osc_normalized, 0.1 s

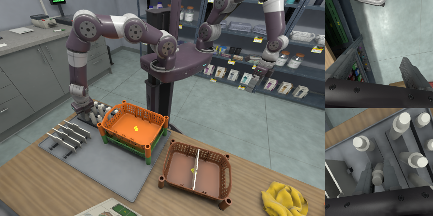R -145 -586 67, -31 -5 -95, -13 99 -1, 22. L 423 158 253, 0 0 -100, 0 100 0, 94. Base. Camera 567 -671 680, -52 51 -68, 67 74 5

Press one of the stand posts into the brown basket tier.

[0.000, 0.000, 0.050, 0.000, 0.000, 0.000, 1.00, 0.000, 0.000, 0.000, 0.000, 0.000, 0.000, -1.00, 0.000, 0.000, 0.000]
